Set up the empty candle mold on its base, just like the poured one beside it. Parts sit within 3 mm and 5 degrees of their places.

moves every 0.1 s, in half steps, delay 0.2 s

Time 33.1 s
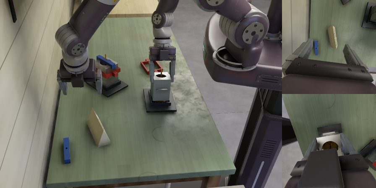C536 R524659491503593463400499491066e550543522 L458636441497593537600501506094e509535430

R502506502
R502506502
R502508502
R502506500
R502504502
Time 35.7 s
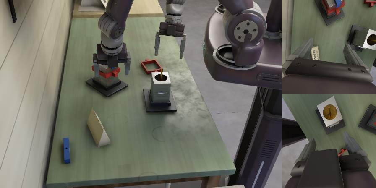C536 R532647519492593463402499518089e562529540 L478643479494593536599501515094e514529456

R527484597502526500500 L545528593502494500500
R529484597502526500500 L547528593502494500500
R529486599502526498500 L547526593502494500500
R527490597502524498500 L547528591502494502500
R525494591502524498500 L545530591502494502500
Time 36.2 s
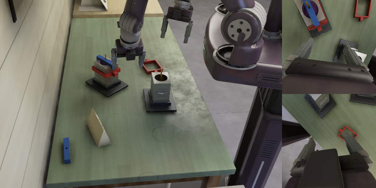C536 R540641548482592466410498543093e570524554 L492651507492593535598500522094e519534474

R523496579502522498500 L545532593502494500500
R518500565502516498500 L545532593502494500500
R514504550502512498500 L545534593502494500500
R509508532500510500500 L545534591502494500500
R505508516500506500500 L543536587502494500500
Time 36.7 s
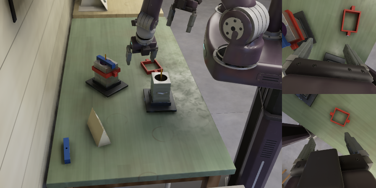C536 R546639571476593471420499561093e574523566 L504660532490593535596500528094e529543492

R502504506 L539538583502494502500
L532538573502494502500
L526534559
L519528541504498500500
L511524526
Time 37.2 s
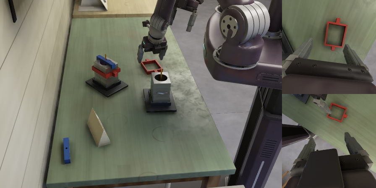C536 R547641576475593472423499564093e575524569 L515671554487593534594501533094e538555507

L502516514
hold
hold
hold
hold
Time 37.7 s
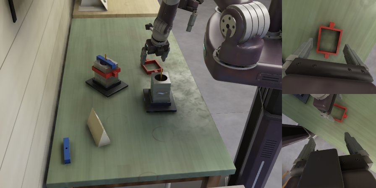C536 R547641576475593472423499564093e575524569 L518676560487593535594500534094e540562511

hold
hold
R500500496 L500500496
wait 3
L500514504
R502498498 L498530510
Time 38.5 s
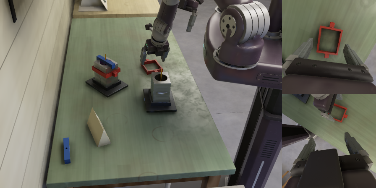C536 R547641575475593472423499564093e575524569 L518676560487593535594500534094e540562511

L498536512
L496532510500498500500
L498526506
L498516504
hold
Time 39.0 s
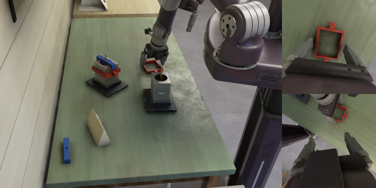C536 R547641575475593472423499564093e575524569 L517683563487593535594500535094e539569513

L500500500
hold
L500500498500500500480
hold
hold
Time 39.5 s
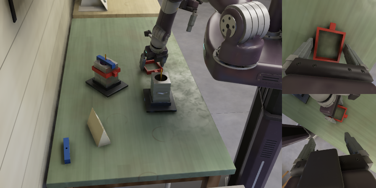C536 R547641575475593472423499564093e575524569 L517686563487593535594500535094e539571514

hold
L500498498
L500492500500500500495
L500482500
L502472498
L502464498
L500466498
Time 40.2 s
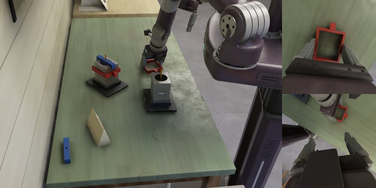C536 R547641575475593472423499564093e575524569 L517684563487593535594500535079e539570514

L500474498
L500484498
hold
hold
hold
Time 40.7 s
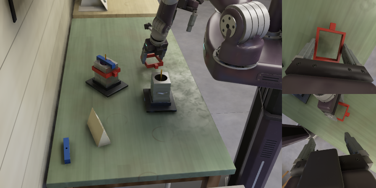C536 R547641575475593472423499564093e575524569 L517677563487593535594500535079e539562514

L502482488500502500500
L503462474500504500500
L506446454500506500500
L508438436500508500500
L510436424500510500500
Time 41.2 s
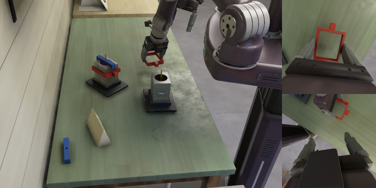C536 R547641575475593472423499564093e575524569 L517672560487593535594500533079e539559512

L511438418498510498500
L511440416498508498500
L511442416498508498500
L511444414498508498500
L511448410498510500500
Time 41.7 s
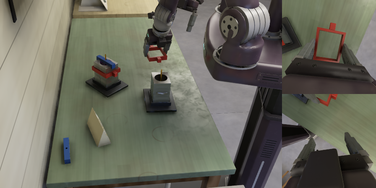C536 R547641575475593472423499564093e575524569 L520654540490593537597500525079e541540495

L511456408498510500500
L511462406498510498500
L511476406500508498500
L509492410498508498500
L510514424498508500500
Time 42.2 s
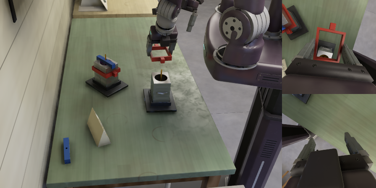C536 R548641575475593472423499564093e575524569 L522642516494593537599500516079e544525477

L508534442498506500500
R500500500 L505546462498504500500e482538493
L503548478500504500500
L502538490500504500500
L502524496
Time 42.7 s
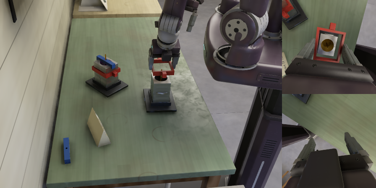C536 R548641575475593472423499564093e575524569 L524649500496593537599500511079e542528467

L502512498
hold
hold
L500502498
L500508498
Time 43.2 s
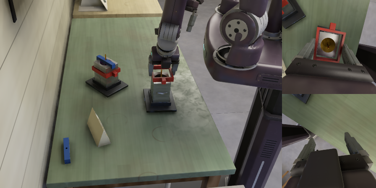C536 R547641575475593472423499564093e575524569 L524654499497593537600500509079e540534468

L500510498
L498508498500500502500
L498506498
L500508498
L500510500
